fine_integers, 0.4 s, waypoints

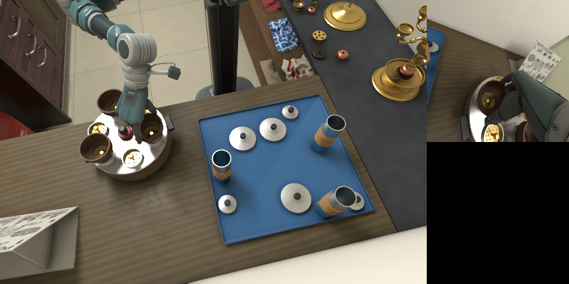R 408 -450 167, -1 1 -100, 74 -68 -1, 60, tips 14 -4 125, 15 96 126, 6 45 63, -10 43 57, -22 42 51. Base. Camera 825 -373 811, -41 12 -90, 37 93 -5
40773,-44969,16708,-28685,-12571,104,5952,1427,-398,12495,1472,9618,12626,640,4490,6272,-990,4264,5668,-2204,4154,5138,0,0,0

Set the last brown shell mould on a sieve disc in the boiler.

40759,-44904,16014,-28678,-12604,98,4433,1527,2111,12697,1562,7133,12820,639,4503,6347,-1000,4280,5720,-2177,4154,5127,0,-1,5
